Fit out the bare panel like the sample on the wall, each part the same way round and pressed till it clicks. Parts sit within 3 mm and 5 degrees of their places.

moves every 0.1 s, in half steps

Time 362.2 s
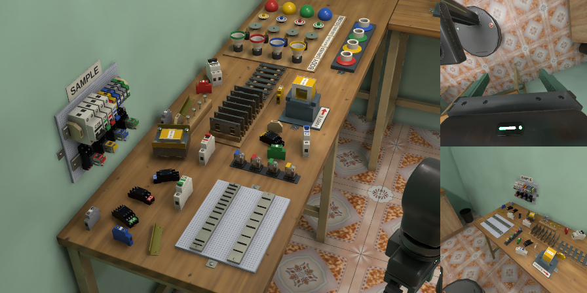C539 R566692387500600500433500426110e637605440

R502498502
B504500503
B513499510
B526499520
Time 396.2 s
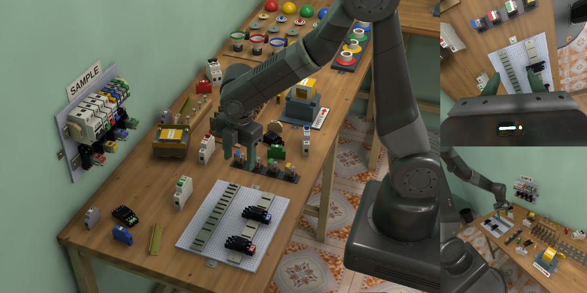C539 R501734523500600500575500434060e562609496

R447500606500544498500
R447500606500544500500
R447500606502544500500
R447502604502542500500
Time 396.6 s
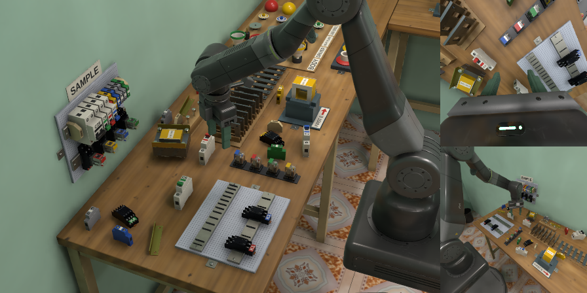C539 R488734547501600500549499413060e550616507

R447500604502542500500
R449498604502544502500
R449498604500544502500
R447500604500544500500
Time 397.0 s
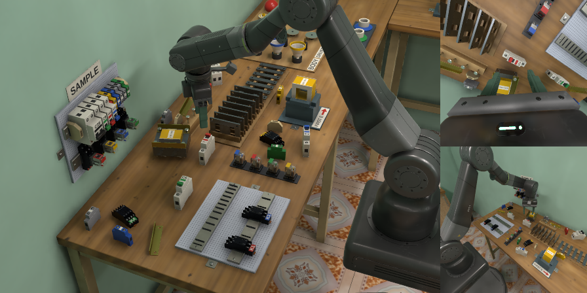C539 R476734570500600499517499401060e539625520

R447500604502542500500
R447500604502542500500
R448500602502544500500
R448514600502542502500
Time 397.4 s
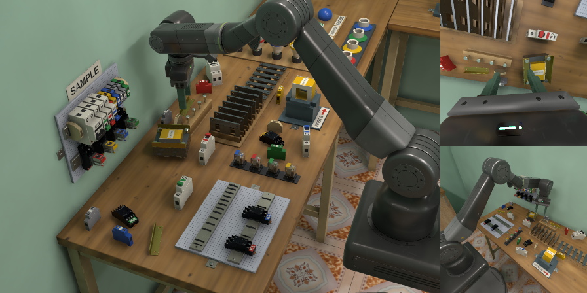C539 R463735594501600500483500401060e529641533

R453530593500538502500
R466558569500528502500
R478578541502518500500
R489564516
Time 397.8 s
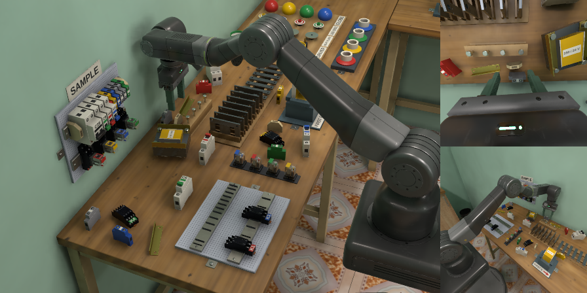C539 R456749607501600499465500406060e520661544

R497540504502502502500
R502516498
hold
R500500498
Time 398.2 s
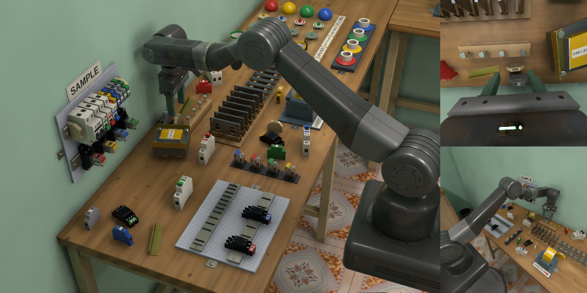C539 R456752607500600500464500407060e519664545

hold
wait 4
R501496496
hold
R503498496
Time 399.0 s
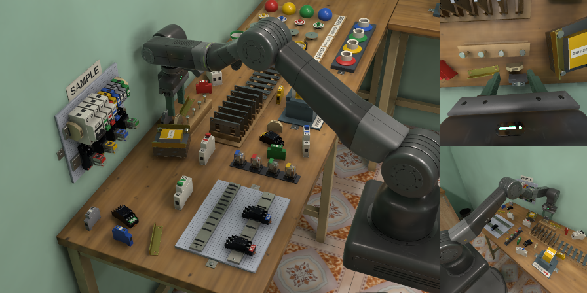C539 R456752607500600500465500406060e519664545

hold
hold
R503514494500496500500
R504530491500492500500
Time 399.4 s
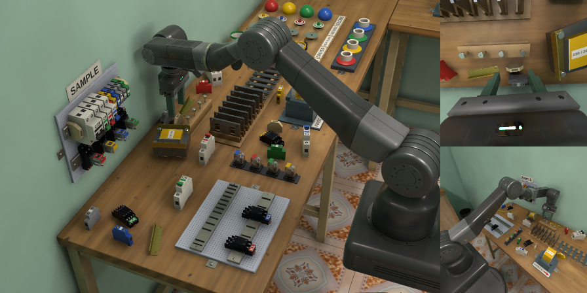C539 R456754607500600500466500406060e519664545

R502544492500492500500
R501548494
R503538496
R502524498
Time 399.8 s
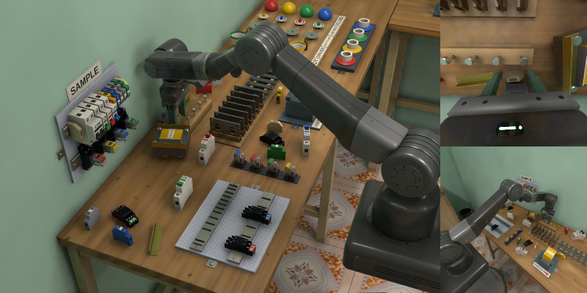C539 R456763606500600499469500405060e517667546

R502512498
R500504498
hold
hold
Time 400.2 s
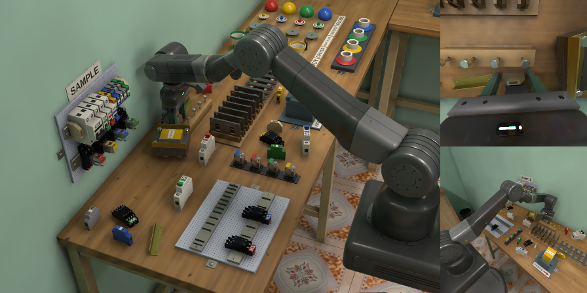C539 R456765606500600500469500405060e517669546

R502498498500500500460
R502498498500500500460
R502498498502500500460
hold
R500498498500500500460
R500498498500500500490
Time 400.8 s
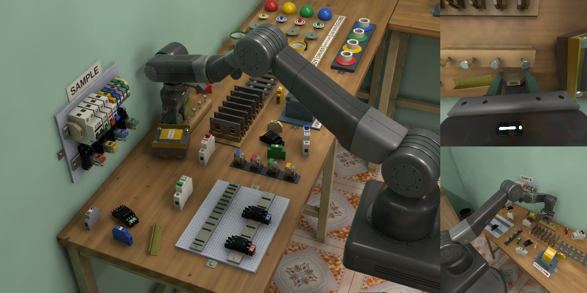C539 R457765606500600500469500405045e517668546

R500498498500500500490
R500498498500500500490
hold
R502498498
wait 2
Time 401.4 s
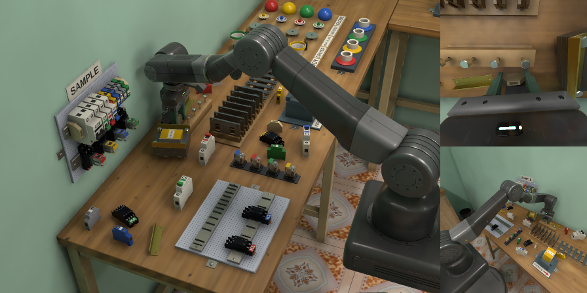C539 R456765606500600500469500405045e517668546

hold
R500474498
R500446498
R503412496
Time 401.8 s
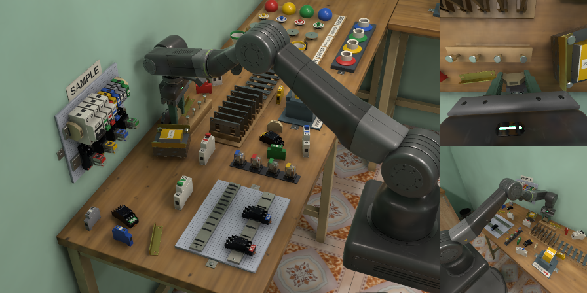C539 R456760606500600500469500405045e518666545

R503392493500498500500
R506388471500490500500
R509402445500480500500
R513434415500472500500
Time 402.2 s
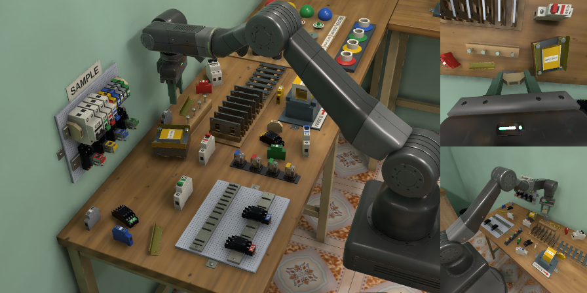C539 R458735597499600500479500402045e523651539

R517468391500464498500
R517488381500460498500
R517496379498460500500
R519498379498460500500
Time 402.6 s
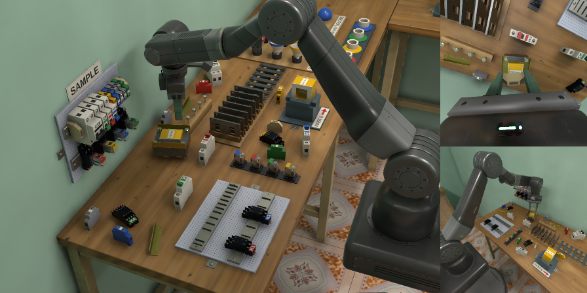C539 R461733574500600500506500400045e529635524

R519498381500460500500
R519498381500460500500
R519498381498460500500
R519498381498460500500
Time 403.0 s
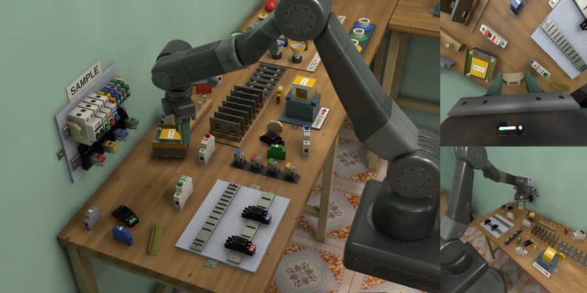C539 R466733545500600500540500408045e535625510

R519498381500460500500
R519498381500460500500
R519498381498460500500
R519500381498460500500
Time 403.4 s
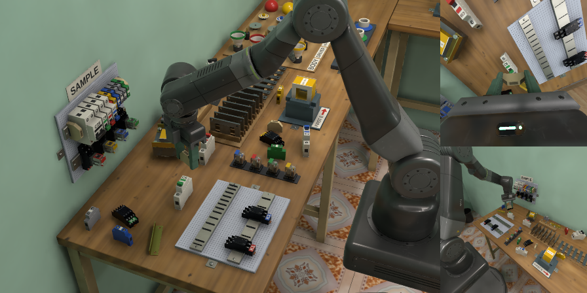C539 R471733518500600500567500425045e541619497

R519500381498460500500
R519498381498462502500
R519504383498462502500
R519530394500464500500
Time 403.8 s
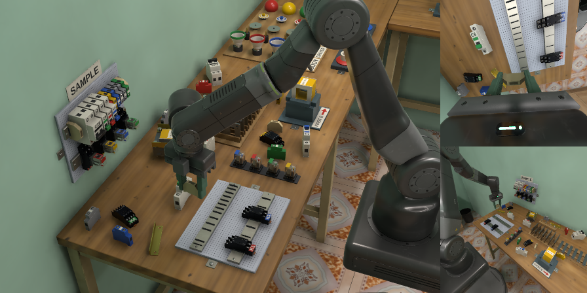C539 R474733495500600500584500446045e546616486

R515558411500468500500
R511580443498480500500
R505588473498492500500
R503572493
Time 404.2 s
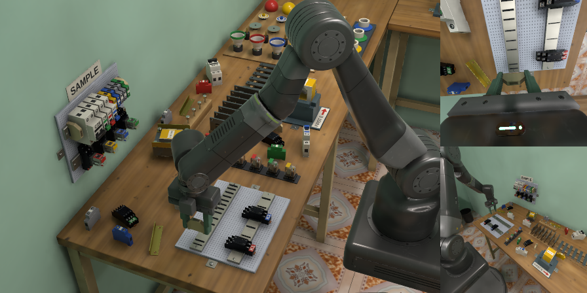C539 R477750481500600500592499460045e538622478

R502544500
R502518502500500502500
hold
hold
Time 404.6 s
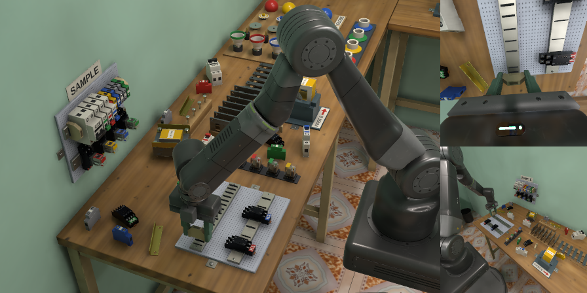C539 R477756481500600499592500460045e535625477

hold
hold
R504500503
R503500505
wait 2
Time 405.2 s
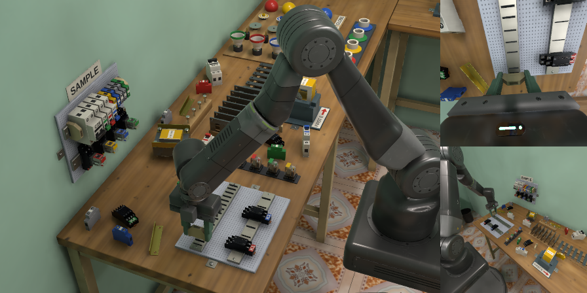C539 R477756481500600499592500460045e534625477

hold
R504510501
R504522499
R502524498
R502520500
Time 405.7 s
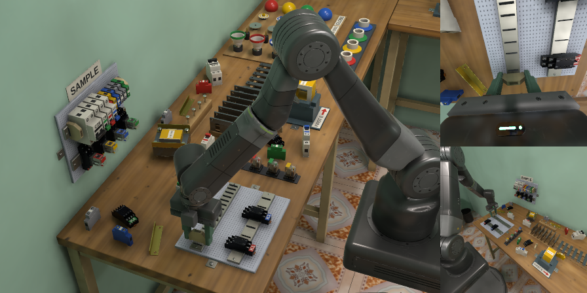C539 R477760481500600500592500460045e532627476

R504520503
R502520500
R502522500
R502528500
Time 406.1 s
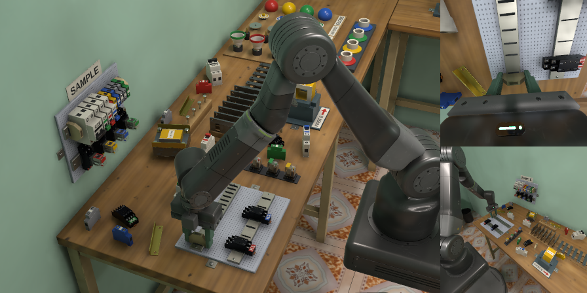C539 R477762482500600500592500460045e530628476

hold
hold
R502520500
R502510500
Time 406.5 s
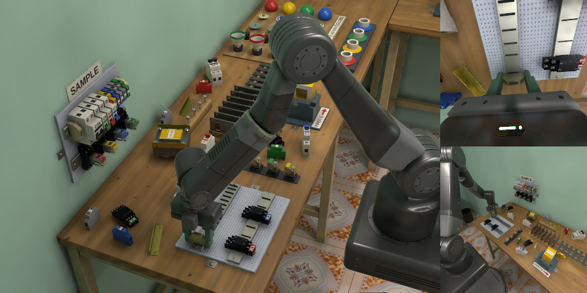C539 R477762482500600500592500460045e530628476

R502500500
R502494500
R502492500
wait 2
R502494500500500500510
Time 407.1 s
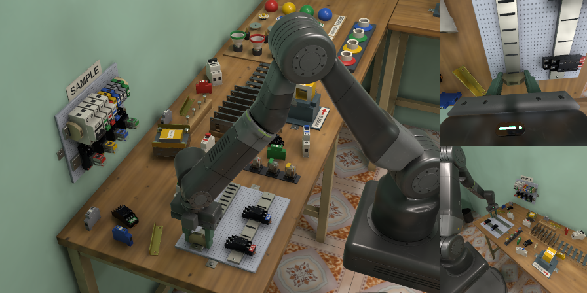C539 R477762482500600500592500460045e531628476

R502496500500500500508
hold
hold
hold
hold
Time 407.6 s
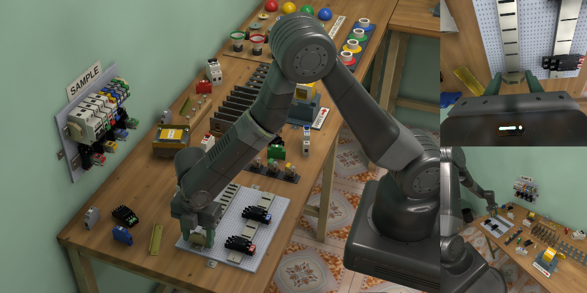C539 R477762481500600500592500460053e531628476

R502500500
hold
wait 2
R504474501
R502444500
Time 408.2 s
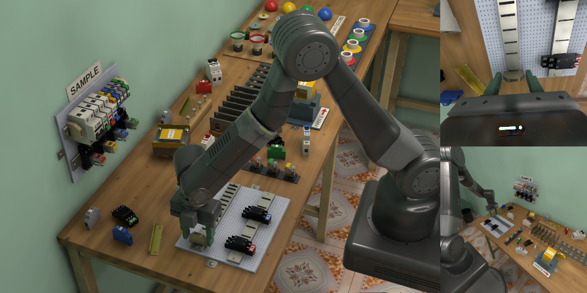C539 R477760481500600500592500460053e532627477

R496410501
R483392503500500500513
R451402509500502500500
R418426513500504500500
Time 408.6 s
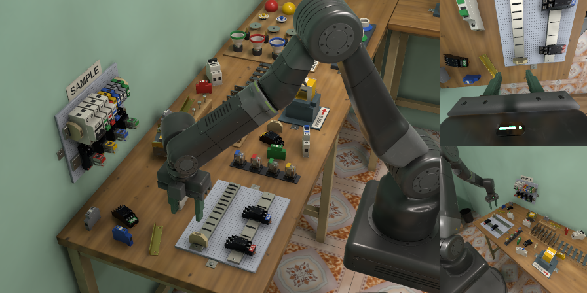C539 R469737482500600500591500459053e542620479

R393460516500506500500
R382488518500508500500
R380506517500508500500
R385518516500506500500
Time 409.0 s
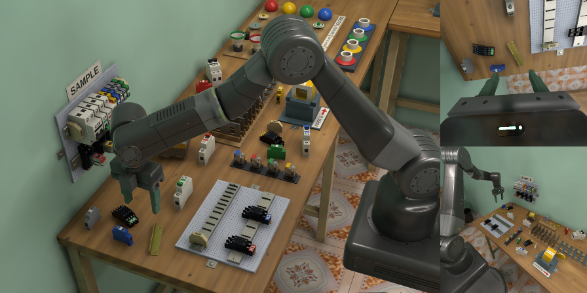C539 R443735485501600500589499454066e527631480

R407544515500504502500
R433568509500504502500
R464562505
R489544504
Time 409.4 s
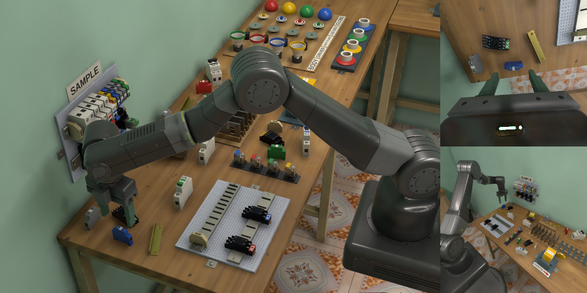C539 R430748487501600500588499452066e513647480

R502520502
hold
hold
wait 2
R502518500
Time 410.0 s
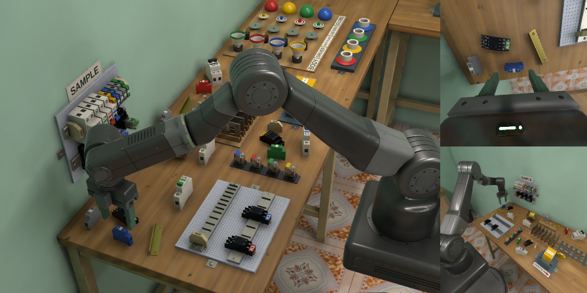C539 R430749487500600500588500452066e512648480

R502538498
R504552499
R504554501
R502544502
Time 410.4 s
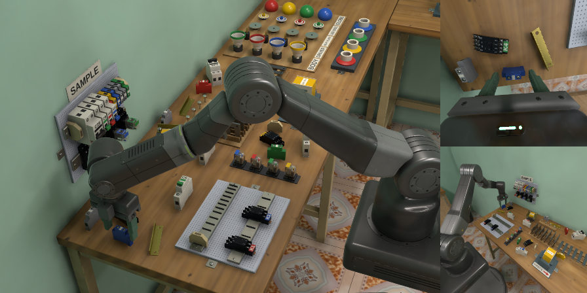C539 R430758487500600500588500452066e509653480

R502528502500500500460
R502512500502500502460
R504504501502500500460
R502500500500500500500
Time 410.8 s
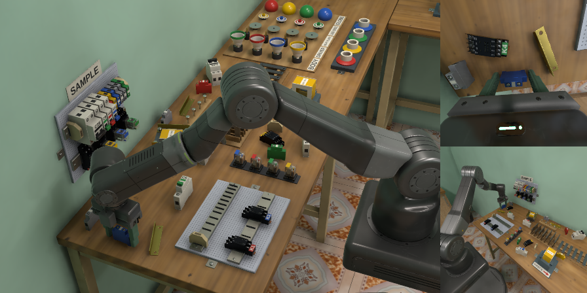C539 R430764487500600500588500452064e507655480

R502498500498500500460
R502498500500500500490
R502500500500500500490
R502500500500500500490
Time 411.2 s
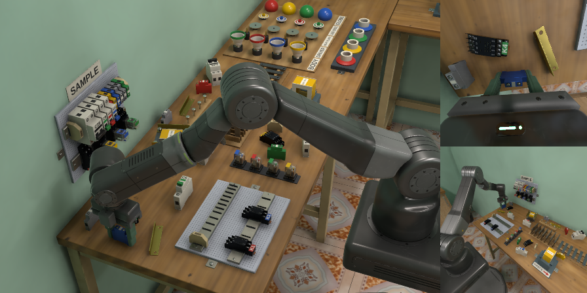C539 R430764487500600500588500452051e507655480

hold
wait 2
R504476501
R504450501
R504418503
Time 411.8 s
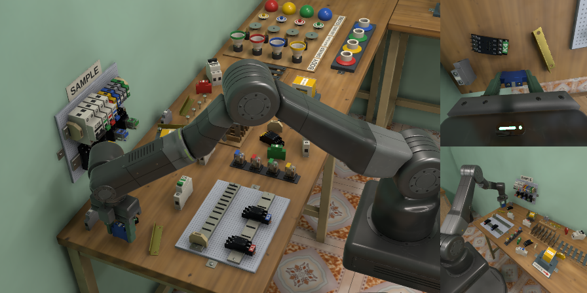C539 R430759487500600500588500452051e509652480

R506394503
R522390510
R545402519500498500500
R573430533500496500500
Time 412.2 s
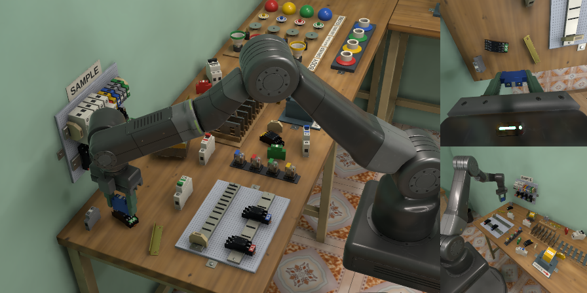C539 R433740488500600500588500452051e519639482

R594458541500496500500
R603482545500496498500
R607494547500496498500
R609498548500496498500
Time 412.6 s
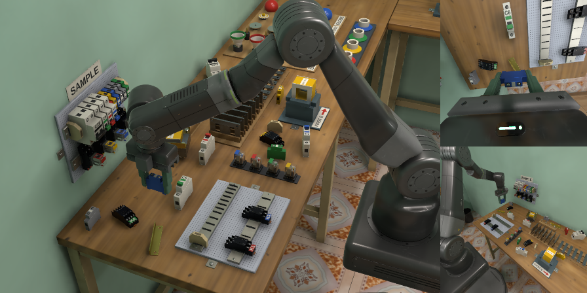C539 R456732499500600500590500456051e534624487

R609498548502496500500
R607502545502496500500
R605508545500496498500
R594534543500496498500
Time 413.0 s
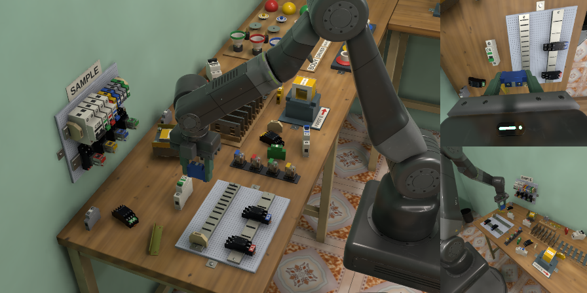C539 R480733510500600501591500458051e549615492

R579560536502496498500
R551580522
R525586509500498500500
R508568502
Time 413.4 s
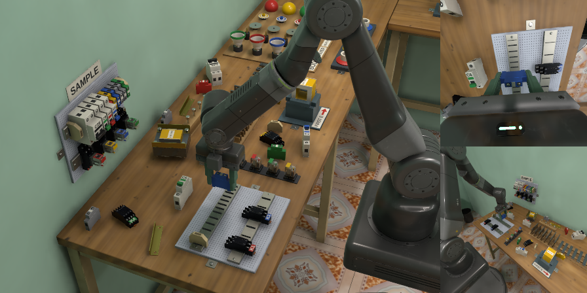C539 R491749515500600501592500461051e544617494

R502542500
R502518500
hold
hold
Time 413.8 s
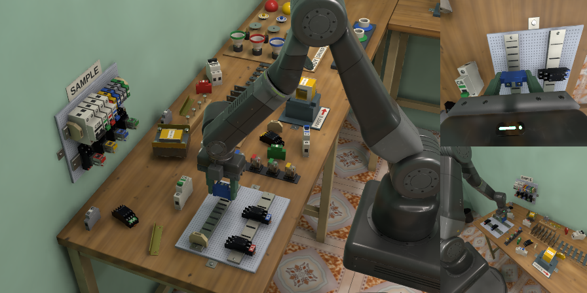C539 R491755515500600501592500461051e540620495

hold
R502510500
R502522498
R502526498
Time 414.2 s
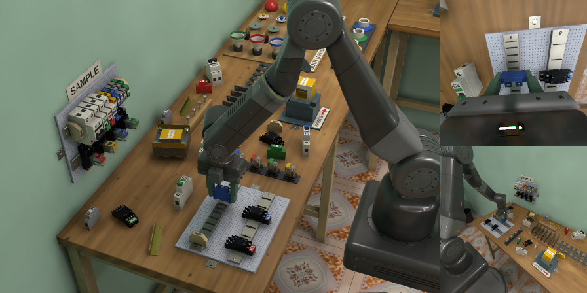C539 R491758515500600501592500461051e538621495

R502522500
R502520500
R502518500
R502522500
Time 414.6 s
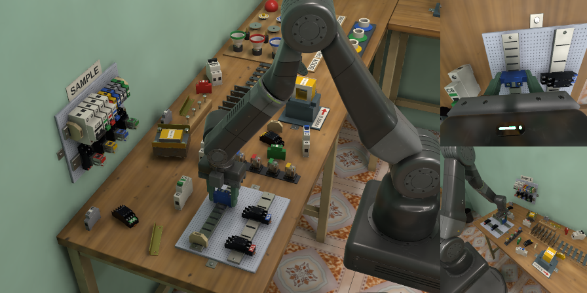C539 R492761515500600501592500461051e535623495

R502528500
R502530500
R502528500
R502520500
R502510500
